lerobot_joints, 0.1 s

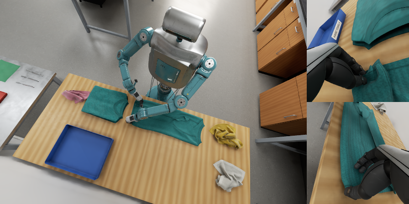R joints 26 38 -45 109 60 -62 -31, 381 -116 825, 0 0 -100, 27 96 0, 48, tips 15 15 125, 21 79 126, 4 78 125. L joints 67 -1 -82 47 60 -40 5, 579 -64 833, 0 0 -100, -70 72 0, 0, tips 14 -35 125, 21 -50 125, 4 -50 126. Torso joints 344. Base. Camera 720 150 1887, -35 -12 -93, -51 86 7
{"right_j1.pos": 26.4, "right_j2.pos": 38.4, "right_j3.pos": -45.2, "right_j4.pos": 109.0, "right_j5.pos": 59.6, "right_j6.pos": -62.1, "right_j7.pos": -31.0, "right_grip.pos": 50, "right_thumb_x.pos": 14.8, "right_thumb_y.pos": 15.2, "right_thumb_z.pos": 124.7, "right_index_x.pos": 21.3, "right_index_y.pos": 78.8, "right_index_z.pos": 125.5, "right_middle_x.pos": 4.1, "right_middle_y.pos": 78.5, "right_middle_z.pos": 125.5, "left_j1.pos": 67.1, "left_j2.pos": -1.2, "left_j3.pos": -81.7, "left_j4.pos": 46.8, "left_j5.pos": 60.0, "left_j6.pos": -40.1, "left_j7.pos": 4.7, "left_grip.pos": 0, "left_thumb_x.pos": 14.0, "left_thumb_y.pos": -35.2, "left_thumb_z.pos": 125.3, "left_index_x.pos": 20.8, "left_index_y.pos": -49.9, "left_index_z.pos": 125.5, "left_middle_x.pos": 4.3, "left_middle_y.pos": -50.4, "left_middle_z.pos": 125.8, "t1.pos": 344.4, "forward.pos": 0.0, "left.pos": 0.0, "turn_left.pos": 0.0}

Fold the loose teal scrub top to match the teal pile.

{"right_j1.pos": 25.9, "right_j2.pos": 38.0, "right_j3.pos": -45.6, "right_j4.pos": 107.6, "right_j5.pos": 59.4, "right_j6.pos": -61.1, "right_j7.pos": -32.0, "right_grip.pos": 50, "right_thumb_x.pos": 14.8, "right_thumb_y.pos": 15.0, "right_thumb_z.pos": 124.5, "right_index_x.pos": 21.3, "right_index_y.pos": 78.9, "right_index_z.pos": 125.5, "right_middle_x.pos": 4.2, "right_middle_y.pos": 79.2, "right_middle_z.pos": 125.6, "left_j1.pos": 67.1, "left_j2.pos": -1.2, "left_j3.pos": -81.6, "left_j4.pos": 46.7, "left_j5.pos": 60.0, "left_j6.pos": -40.1, "left_j7.pos": 4.6, "left_grip.pos": 0, "left_thumb_x.pos": 16.2, "left_thumb_y.pos": -50.5, "left_thumb_z.pos": 120.7, "left_index_x.pos": 19.8, "left_index_y.pos": -40.1, "left_index_z.pos": 122.3, "left_middle_x.pos": 4.6, "left_middle_y.pos": -45.7, "left_middle_z.pos": 123.6, "t1.pos": 344.4, "forward.pos": 0.2, "left.pos": 0.0, "turn_left.pos": 0.0}
